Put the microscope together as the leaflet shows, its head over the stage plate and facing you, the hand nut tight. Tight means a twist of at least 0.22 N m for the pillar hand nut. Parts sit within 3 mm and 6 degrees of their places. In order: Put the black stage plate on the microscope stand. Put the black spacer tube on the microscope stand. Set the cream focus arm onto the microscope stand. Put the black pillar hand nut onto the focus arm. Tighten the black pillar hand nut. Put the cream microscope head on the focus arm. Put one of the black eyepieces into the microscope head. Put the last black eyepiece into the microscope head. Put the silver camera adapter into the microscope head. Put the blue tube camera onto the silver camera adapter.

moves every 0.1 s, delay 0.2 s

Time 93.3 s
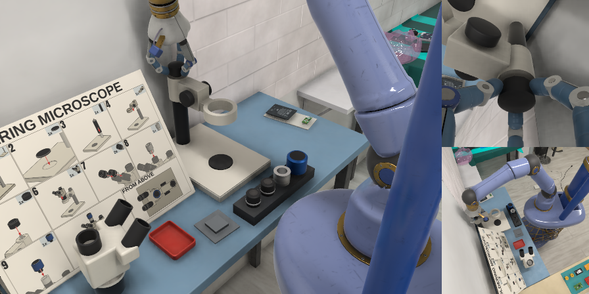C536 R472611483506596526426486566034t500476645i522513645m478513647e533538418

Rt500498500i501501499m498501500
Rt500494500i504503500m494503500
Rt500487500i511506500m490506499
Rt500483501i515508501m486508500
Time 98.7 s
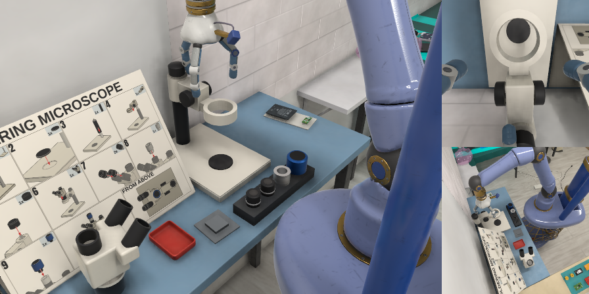C536 R488611469500600501404500472107t500435647i556533647m449520647e548532417

R485501501m492514499
R485502506m487517498
R488503511m482517497
R492502514m478514497
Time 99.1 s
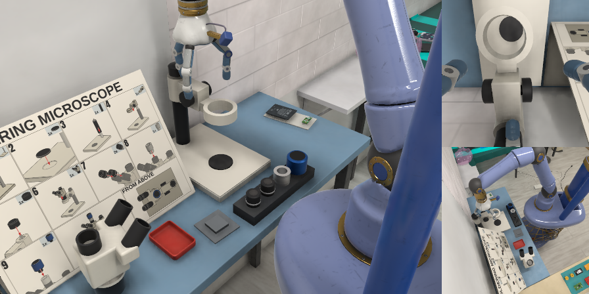C536 R484611467500600501404500472102t500435647i556533647m458523648e547533418

R497501514m480506497
R501500513m486500497
R505500511m493497499
R507500509m500494501
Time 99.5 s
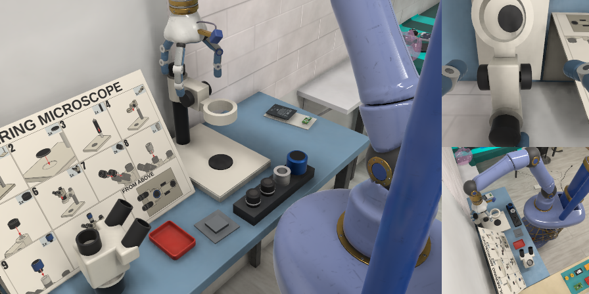C536 R480611472500600500404500471119t500435647i556533647m442544645e543536422

R510500505m506492502
R512500502m508493502
R512500498m509493502
R512500494m512492503
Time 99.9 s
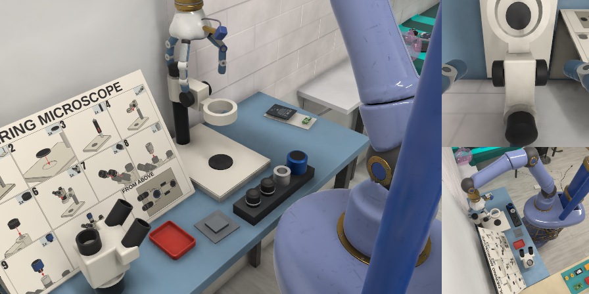C536 R484612476500600500404500471121t500435647i556533647m435539644e545536424

R510499490m514493503
R507499488m516495503
R502500486m514496502
R498500486
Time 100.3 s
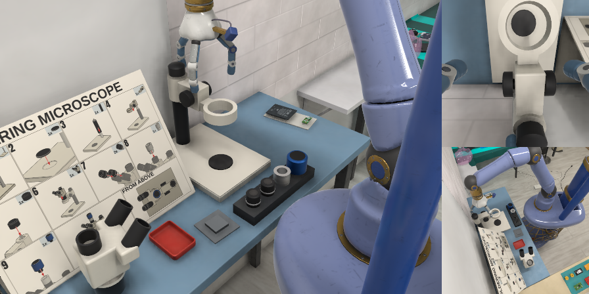C536 R489612474500600500404500472116t500435647i556533647m439529646e548533420

R494500487m506503501
R490500490m501506501
R488500494m498509500
R486501497m495512499
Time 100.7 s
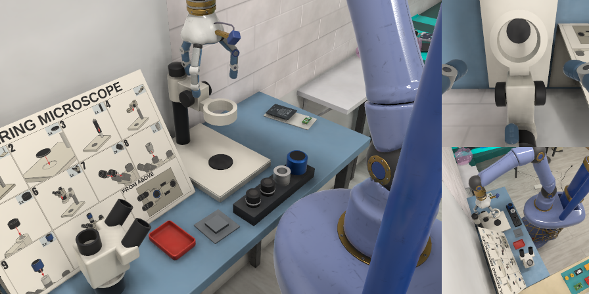C536 R489611470500600501404500472106t500435647i556533647m451523647e549532418

R485501501m491515499
R486502506m486514498
R489502510m482512497
R493501513m481508497
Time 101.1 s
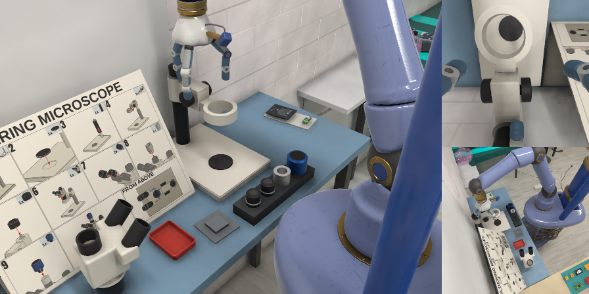C536 R484611467500600501404500472104t500435647i556533647m459529648e546533418

R497501514m484504497
R501500513m488499498
R505500511m494496499
R507500508m498495500
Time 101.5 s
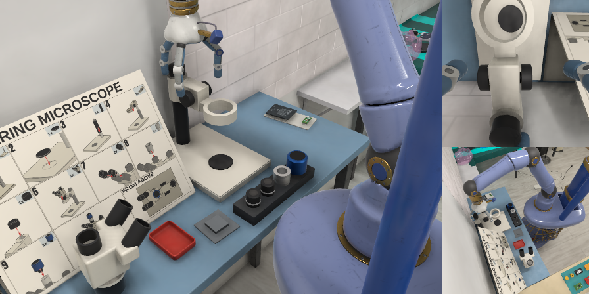C536 R480612472500600500404500471119t500435647i556533647m442544645e543536423

R509500505m501493501
R512500502m503491502
R513499498m505490502
R511499494m508491502
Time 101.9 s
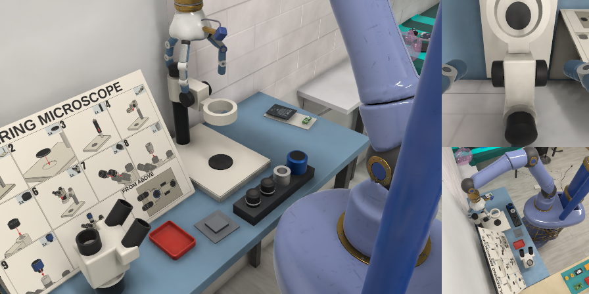C536 R483612476500600500404500471121t500435647i556533647m435540644e544536424

R509500491m511493503
R507500489m512494503
R503499487m511495502
R498499486m510498502
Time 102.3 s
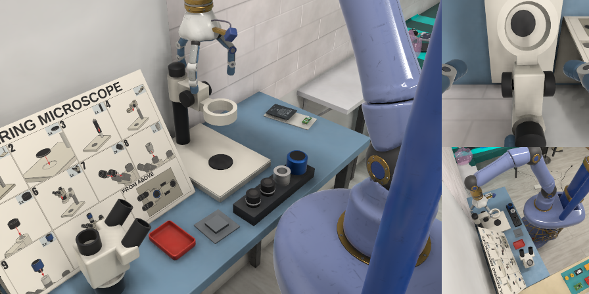C536 R488612475500600500404500472118t500435647i556533647m435530645e547534421

R494500487m508502501
R492500490m505506501
R493500494m501509500
Rm498511500
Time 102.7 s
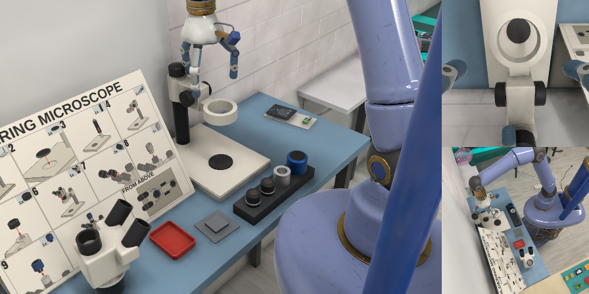C536 R489612470500600501404500472109t500435647i556533647m446521647e549532418

Rm495512499
Rm493514498
Rm491515498
Rm489515497
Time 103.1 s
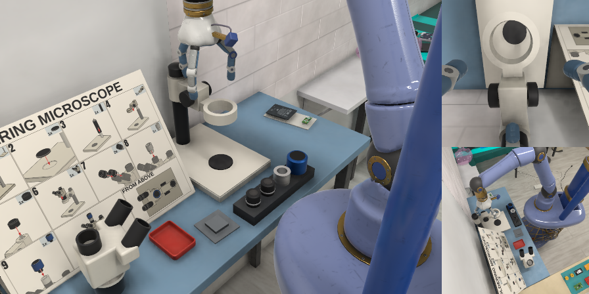C536 R488612468500600501404500472106t500435647i556533647m452525648e548532417

Rm486513497
R492501501m484512497
R487501500m483511496
R486501503m480508496
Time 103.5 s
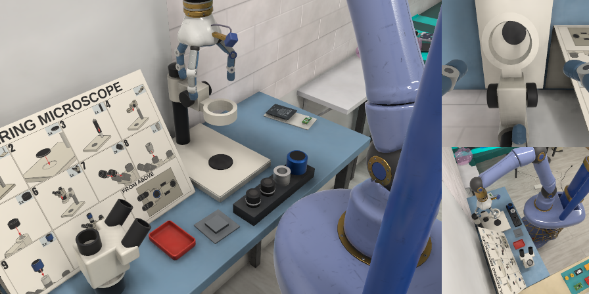C536 R487612467500600500404500472108t500435647i556533647m454533647e548532417

R488501506m481503496
R490501510m484498497
R492500511m489496498
R496500512m494494500
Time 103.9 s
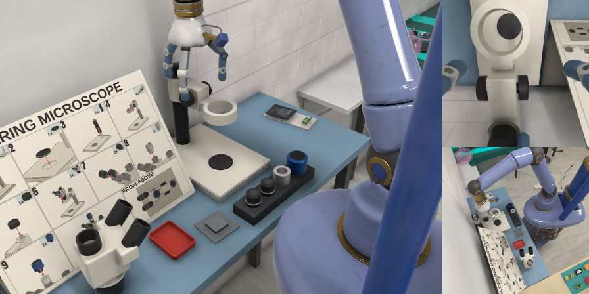C536 R482612468500600500404500471119t500435647i556533647m441544645e544534420

R500500512m500494501
R503500511m505493502
R506500509m509493503
R509500506m509495503
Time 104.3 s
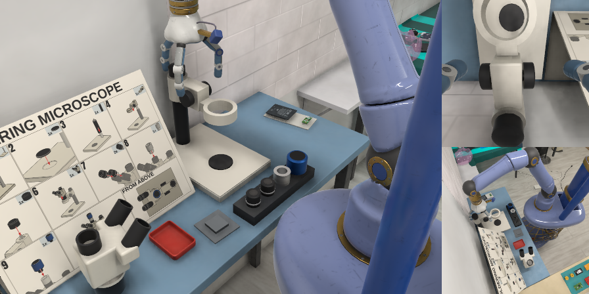C536 R480612473500600500404500471122t500435647i556533647m433539644e543536423

R512500504m510493503
R513500500m511492502
R512500495m513491503
R511500491m515493502
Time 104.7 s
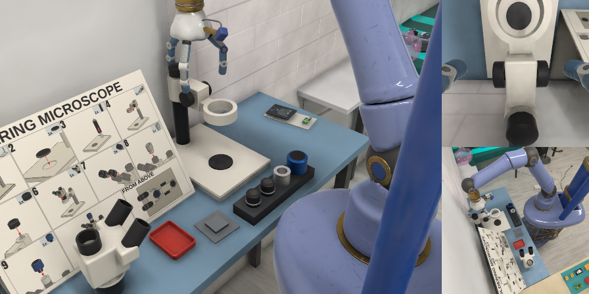C536 R484612476500600500404500471120t500435647i556533647m435537645e544536424

R509499488m516494502
R504499486m514496502
R500500486m510500501
R496500487m507506501
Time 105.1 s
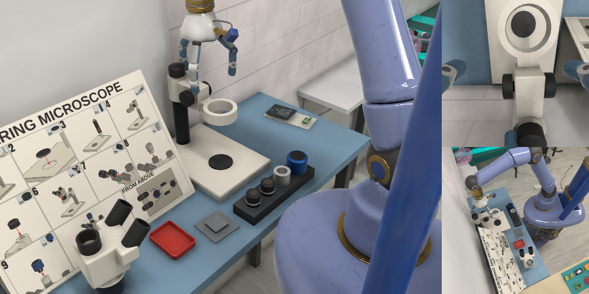C536 R489612474500600500404500472113t500435647i556533647m442527646e548533420

R492500489m502507501
R489500492m498509500
R488501495m494511499
R487501499m491512499
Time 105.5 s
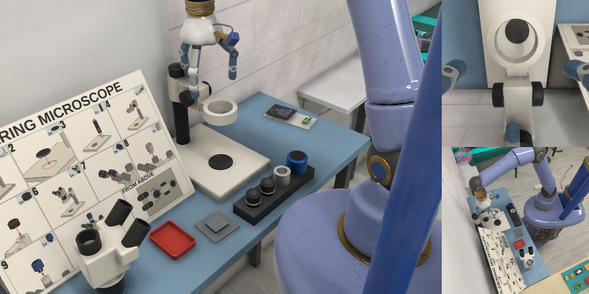C536 R488612469500600501404500472105t500435647i556533647m454524648e548532418

R486501503m487512498
R488502507m484510498
R491502510m483508497
R495501513m485504497
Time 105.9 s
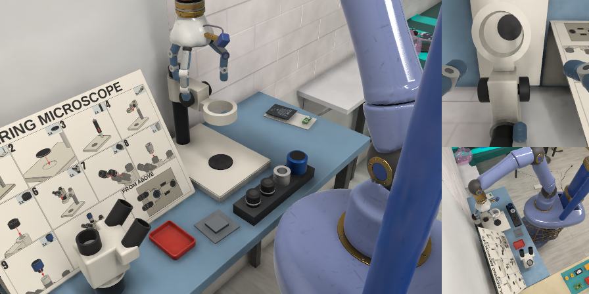C536 R482612468500600500404500471108t500435647i556533647m456536647e545534420

R498500513m488500498
R502500512m493497499
R505500510m497495500
R508500507m500493501
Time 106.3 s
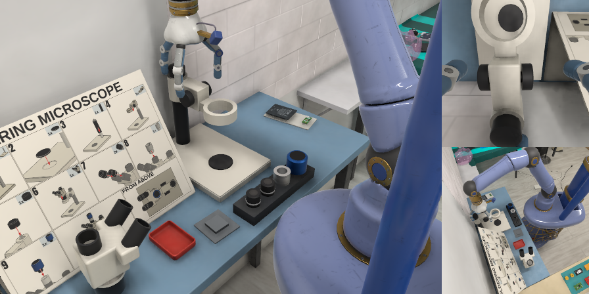C536 R480612473500600500404500471120t500435647i556533647m439542645e543537424

R510499504m502492502
R512499501m504491502
R512500498m507490502
R511499494m510491503
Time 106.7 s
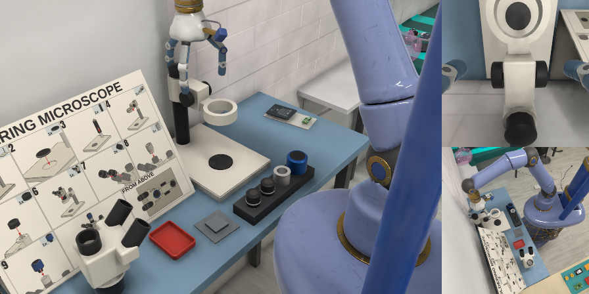C536 R483612476500600500404500471121t500435647i556533647m435539644e544536424

R510499491m513492503
R507499488m513493503
R502500486m512495502
R498500486m510499501
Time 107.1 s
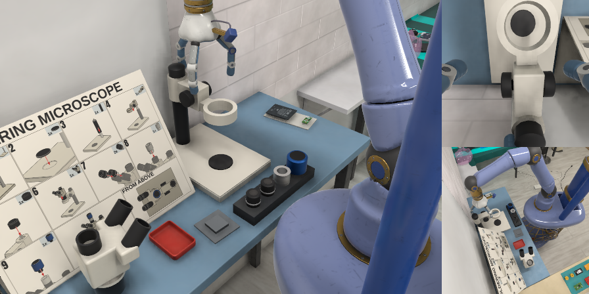C536 R488612475500600500404500472118t500435647i556533647m436529645e547534421

R494500487m507503501
R491500490m503507500
R488500493m499510500
R486500497m496512499
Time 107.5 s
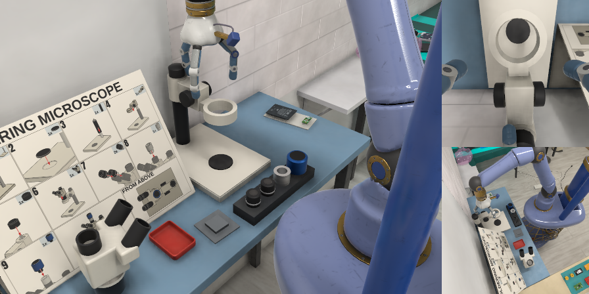C536 R488612469500600501404500472107t500435647i556533647m448520647e549532418

R485501501m492514499
R487502506m488516498
R489502509m483514498
R493502508m481512497
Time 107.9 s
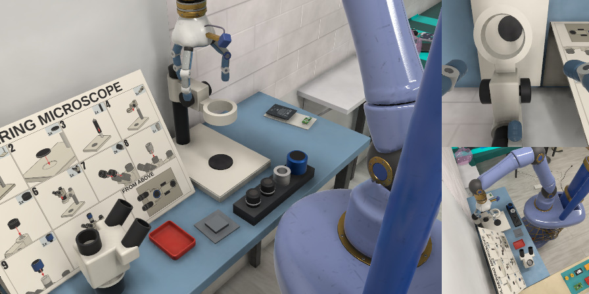C536 R484612467500600501404500472103t500435647i556533647m458526648e546533418

R498501504m485506497
Rm490502498
Rm494498499
R499500500t500504500i499499500m495493501
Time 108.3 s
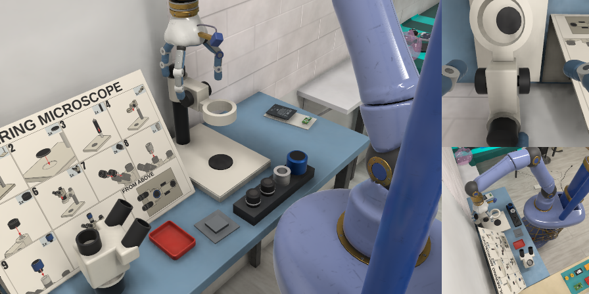C536 R481612470500600500404500471119t500435647i556533647m441544645e544535421

R495499498500499500500t500510500i494496500m500492502
R491499497500497501500t500510500i490494500m502493502
R493499501500494502500t500506500i490494500
R498499505500491502500i490494500
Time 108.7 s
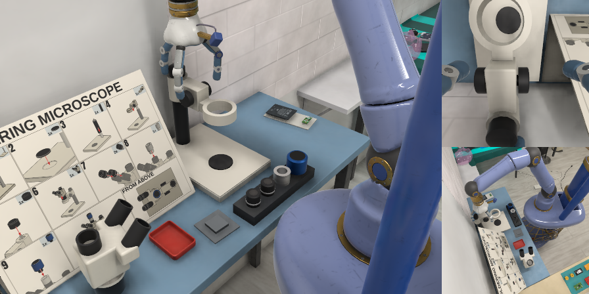C536 R480612469500600500404500470116t500440647i554531647m436540645e543535421

R501499507501489503500t500501500i490494500
R501499507501486504500t500503500i490494500
R501499508500483505500t500505500i490494500
R502500510500482505500t500506500i490494500
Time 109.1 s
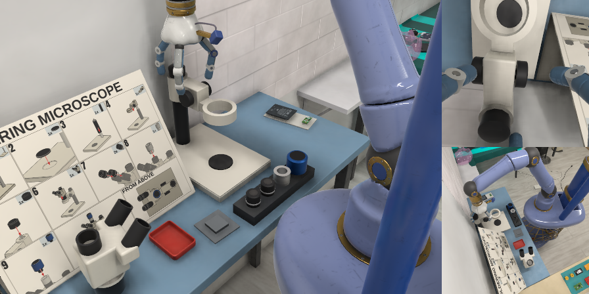C536 R478612471496600501410497456098t500446647i540523647m439536646e544536423

R501500510501481505500t500506500i495497500
R500500510501481505500t500505500i495497500e510503510
R499500510501479506500t500509500
R499500510501479506500t500512500
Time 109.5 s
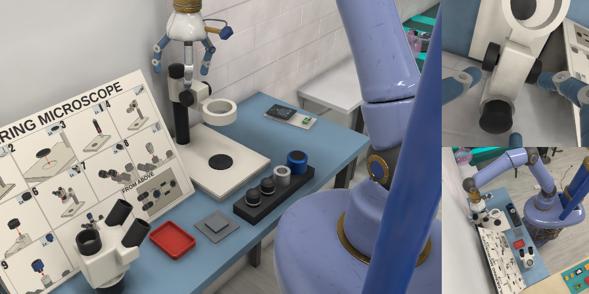C536 R478612475489599499427492432086t500453647i530518647m439536646e548537427

R498499509501480506500t500512500
R497500509501480506500t500506499i490494497m513492502
R496500508501480505500t500501500i500500499m502498501
R496500507500481505500t500501500i502501500m504497500
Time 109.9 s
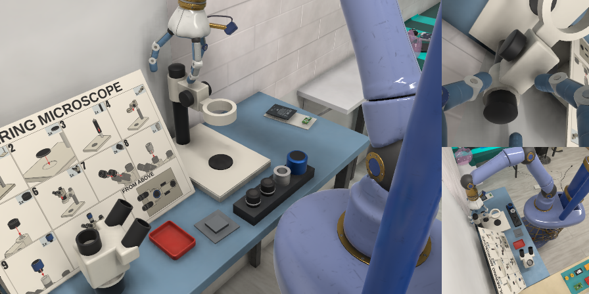C536 R477612479483598496449488415076t500465647i528516647m439536646e550538430

R496499506500483505500m505497499
R496499505501485504500m508495499
R495500503501487503500t500501500m509495499
R495500502500490503500m510494500
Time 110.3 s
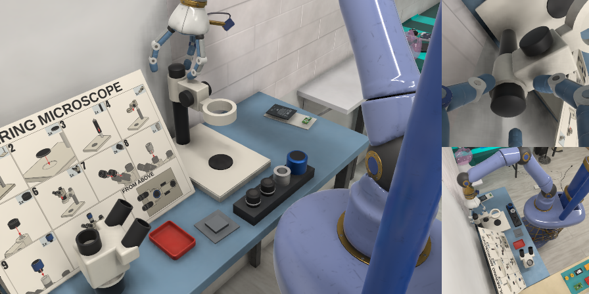C536 R475612483477597491480486403067t500467646i527516646m448530647e551543437

R496499502500493503500m511494500
R497500501500495502500m511494500
R498500500m510494500
Rm510494500
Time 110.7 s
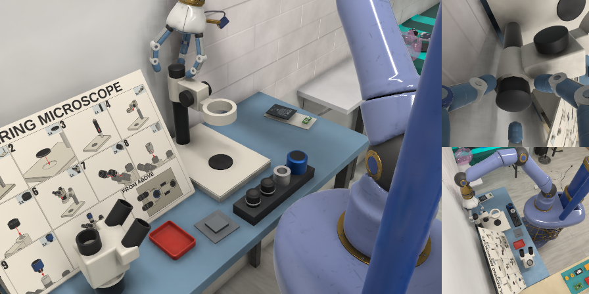C536 R473612483475596488494486401059t500468646i527516646m458524646e551545439

Rt500509497i489494496m510494497
Rt500520492i476486488m522487491
Rt500500501i500500501m501499501
Rt500496502i504502502
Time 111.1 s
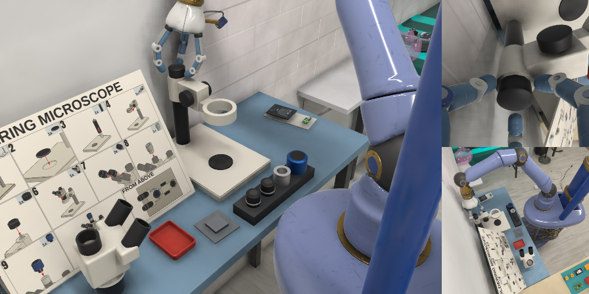C536 R473612483475596487496486401046t500470646i525515646m471517646e551545439

Rt500509497i488493495m511494497
Rt500525488i471483482m530483483
Rt500532482i463478472m537479473
Rm535480475
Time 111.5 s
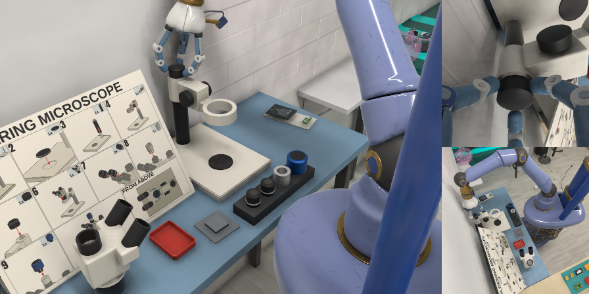C536 R473612483475596487496486401035t500474645i521512645m477513645e551545439

R500499499500501500500m534480476
R500499499500510499500i465480473m533480477
R500499499500521499500
R500500498500533499500
R500500498500544499500
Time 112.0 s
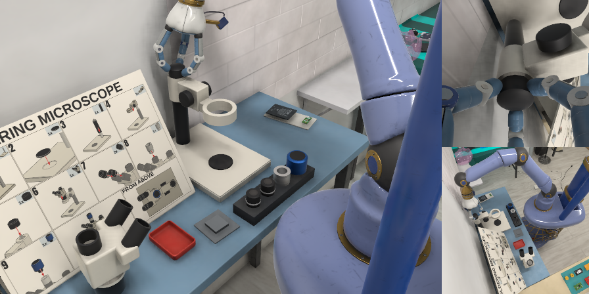C536 R473612483474596489489486402032t500476645i520510644m479513644e551544438

R499500498500550498500
R499500498500550498500t500529484i464483474m531478478
R499501499500551499500
R499501499500549499500
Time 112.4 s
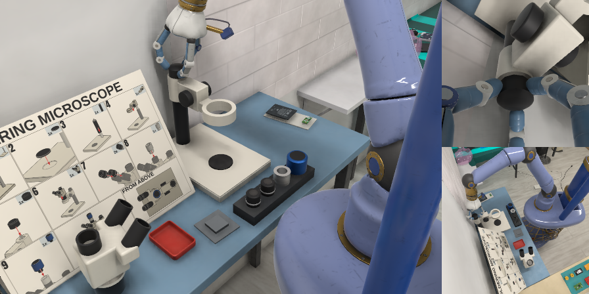C536 R472611483473596508428486432032t500476645i521509644m480514644e549535425

R499501500500540498500i463484474m530477479
R498501501500530498500
R499501501499517499500t500527485i463486475m528476479
R500501501499506499500i463487476m526476480
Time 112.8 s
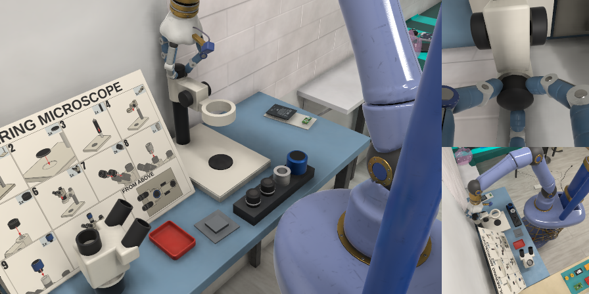C536 R472611483483596524402485490032t500476645i521508644m480515644e544533418

hold
hold
Rt500515493i478491489m516487491
Rt500501500i498499500m502498500
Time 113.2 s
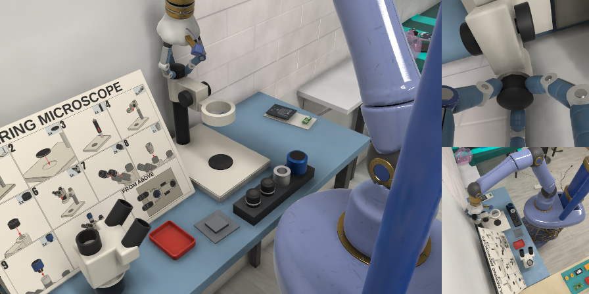C536 R472611483486596525401485500032t500476645i522508644m481515644e543534418

Rt500499500i501500500m499500500
Rt500499500i501501500m499500500
Rt500499500i501501500m498500500
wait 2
Rm499499499
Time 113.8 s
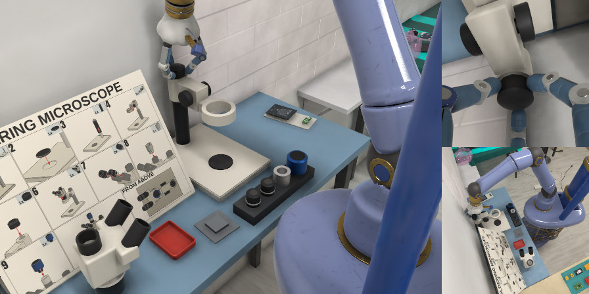C536 R472611483486596525401486500037t500473645i525509645m479517645e543534418

R500498501m498499499
R501490501
R502484499
R506482495i498500499
R509485492t500499500i500502500m499500501
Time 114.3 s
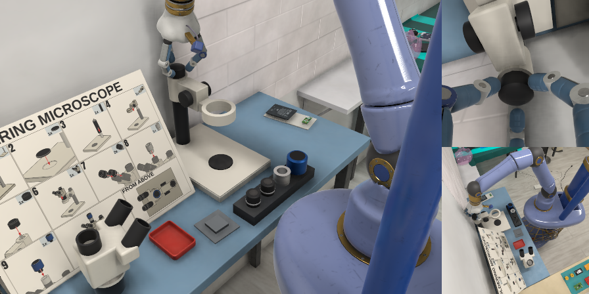C536 R473608483486596525401486501038t500473645i526510645m478515644e543533418

R510490490t500497501i502504501m498500502
R508494491t500497501i503505501m497500502
Rt500497501i502504501m497500502
R501499499
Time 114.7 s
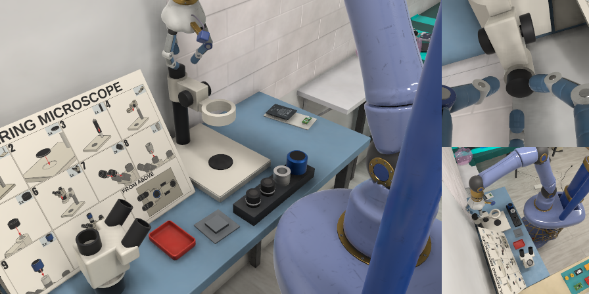C536 R476603479486596525401486500041t500471646i526512646m476516645e547531414

hold
Rt500499500m499500500
R502500496t500494500i505503500m495502500
R506499488t500489500i509506500m491505500
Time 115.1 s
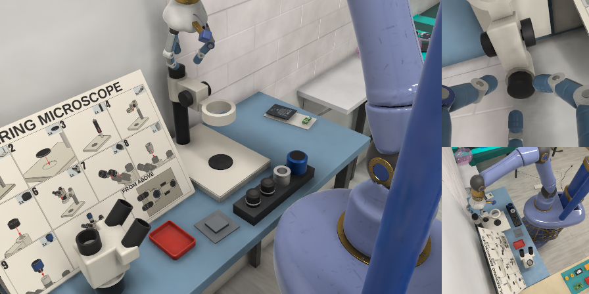C536 R477602478487596524401486500045t500469646i527515646m473516646e548530413

R507498476500497499500t500485500i513508500m487508500
R501500463499494497500t500484500i515509500m485509500
R494503454499491496500m489506500
R488505451498489496500
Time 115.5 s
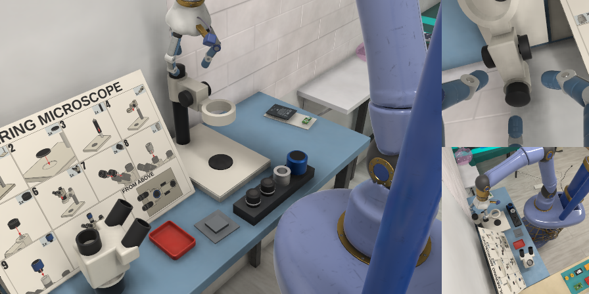C536 R479602468487596524401488496076t500453647i539523646m461523647e551527406

R486505452497489496500
R484506453497489496500
R483506453497489496500
R483506452497489496500
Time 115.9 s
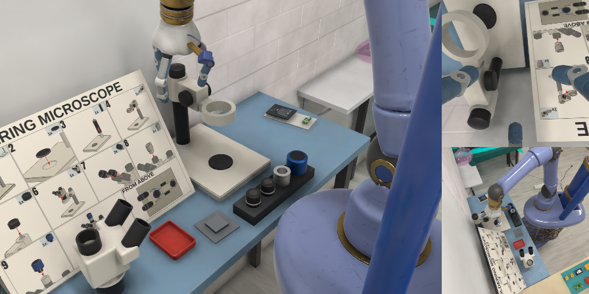C536 R474605450489597520402493482088t500448647i545526646m455526647e552526401

R483506453497489497500
R483506454497490497500
R483506454496490497500
R483506454496490497500
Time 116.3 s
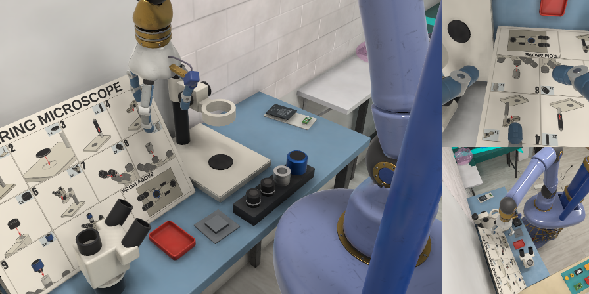C536 R466608425492599514407498464089t500448647i546526646m455526647e547526399

R484508453496490496500
R483509454496490497500
R484510454496490497500
R485511454496490497500
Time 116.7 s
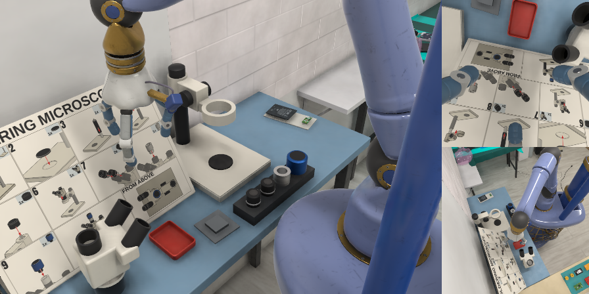C536 R458611404496600508413501450089t500448647i546526646m455526647e540529399

R486514455495491498500
R486518458495492498500
R489520466497494499500
R494520480498497500500
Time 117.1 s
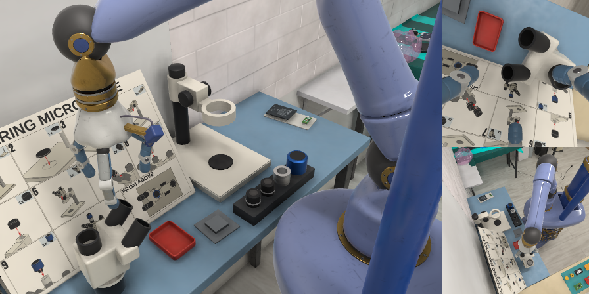C536 R453617386499600503420501440089t500448647i546526646m455526647e532532398

R499515491
R500507498
R500502500
hold
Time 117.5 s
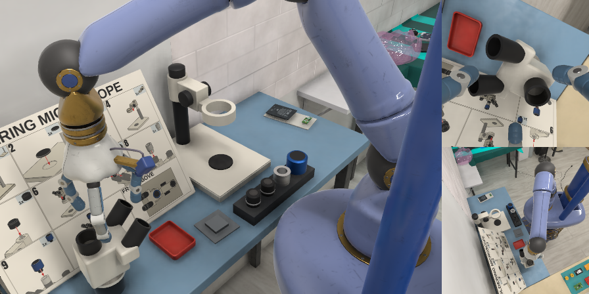C536 R451624378500600500423500436089t500448647i546526646m455526647e525536398

hold
R499509501
R498520502
R498528502500501500500
R499532501
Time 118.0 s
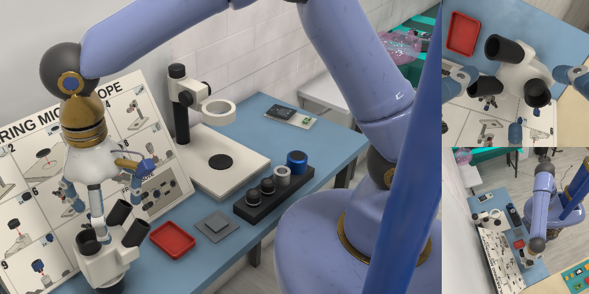C536 R450627378500600500423500436089t500448647i546526646m455526647e523537398

R500527500
R500519500
R500509500
hold
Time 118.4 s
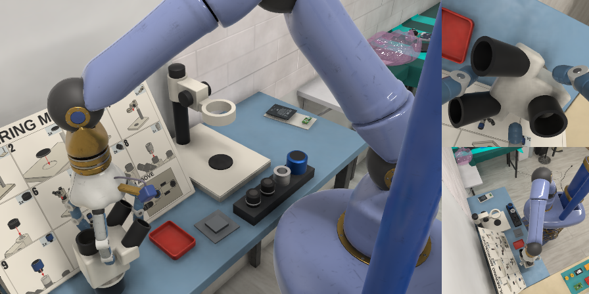C536 R450639379500600500422500437089t500448647i546526646m455526647e519540399

hold
hold
Rt500506500i495497500m505497500
Rt500511500i490494500m510495500
Rt500512500i489494500m510494500
